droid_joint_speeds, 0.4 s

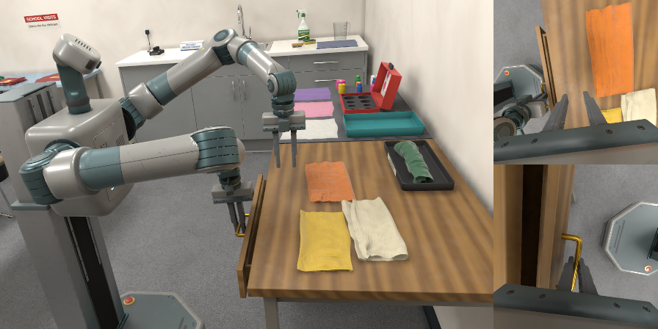R joints 100 1 -117 109 -95 63 17, 474 76 723, 8 0 -100, -100 -1 -8, 12. L joints 121 24 -120 92 118 -75 -30, 636 129 942, 0 0 -100, 100 5 0, 38. Torso joints 572. Base. Camera 724 -1058 1497, -16 89 -42, 99 14 -9

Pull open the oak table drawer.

[0.01, -0.09, 0.00, 0.28, -0.13, 0.01, 0.40, 1.00, 0.00, 0.00, 0.00, 0.00, 0.00, 0.00, 0.00, 0.70, 0.003, 0.000, 0.000, 0.000]
